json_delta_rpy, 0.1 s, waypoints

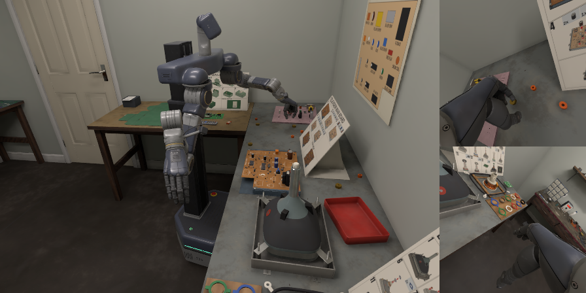R 201 -601 919, 0 0 -100, 50 -86 0, 96, tips 15 -12 123, 21 106 124, 4 106 125, -13 107 122, -28 104 102. L 410 361 836, 1 -1 -100, -79 -62 0, 16, tips 15 -25 124, 16 -68 125, 6 -43 74, -10 -40 66, -21 -39 60. Base. Camera 607 -1210 1443, -36 81 -46, 93 37 -6

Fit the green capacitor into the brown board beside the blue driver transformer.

{"right": {"position": {"x": 0.0, "y": -0.5, "z": -0.4}, "rotation": {"roll": 0.1, "pitch": 0.0, "yaw": 0.0}}, "left": {"position": {"x": 11.5, "y": 100.1, "z": -4.9}, "rotation": {"roll": 0.2, "pitch": 0.3, "yaw": 26.5}, "grip": 0.15, "thumb": {"thumb_x": 0.1, "thumb_y": 0.2, "thumb_z": 0.0}, "index": {"index_x": 0.1, "index_y": 0.1, "index_z": 0.0}, "middle": {"middle_x": 0.2, "middle_y": -0.7, "middle_z": -0.2}, "ring": {"ring_x": -0.1, "ring_y": 0.2, "ring_z": 0.3}, "little": {"little_x": 0.6, "little_y": -0.5, "little_z": 0.3}}, "base": {"forward": -0.3, "left": -0.6, "turn_left": 0.0}}
